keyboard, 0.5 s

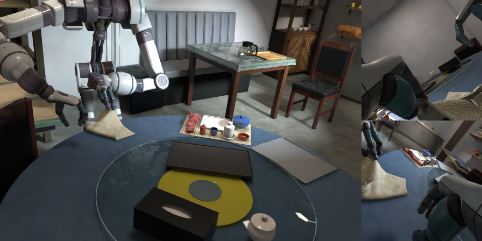R -423 654 1262, 14 99 5, 94 -15 31, 36, tips 21 30 153, 30 86 154, 6 86 154. L -320 700 1553, 43 70 -57, -42 72 56, 0, tips 20 -46 154, 27 -64 155, 6 -61 155. Base. Camera 794, 4 43 90, 100 -9 0

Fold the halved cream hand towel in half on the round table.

L> d17 r35 s7 e3
